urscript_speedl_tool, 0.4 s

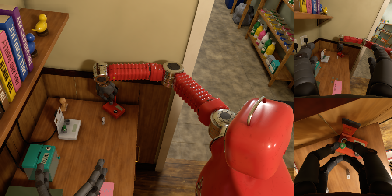R -104 945 962, 10 94 33, 95 0 -31, 9, tips 18 -13 146, 18 12 146, -18 5 145, -18 -6 145. L -121 570 311, -1 7 100, 98 -20 3, 126, tips 18 74 147, 18 -74 147, -18 -74 147, -18 74 147. Camera 1814, 8 70 71, 99 -11 0

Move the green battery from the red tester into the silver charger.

speedl(in_tool([-0.061, -0.036, -0.028, 0.22, 0.00, -0.60]), a=5) # right
rq_move(255) # right
set_thumb([0.000, 0.000, 0.000]) # right
set_index([0.000, 0.000, 0.000]) # right
set_middle([0.000, 0.000, 0.000]) # right
set_ring([0.000, 0.000, 0.000]) # right
speedl(in_tool([0.000, 0.000, 0.000, 0.00, 0.00, 0.00]), a=5) # left
rq_move(0) # left
set_thumb([0.000, 0.000, 0.000]) # left
set_index([0.000, 0.000, 0.000]) # left
set_middle([0.000, 0.000, 0.000]) # left
set_ring([0.000, 0.000, 0.000]) # left
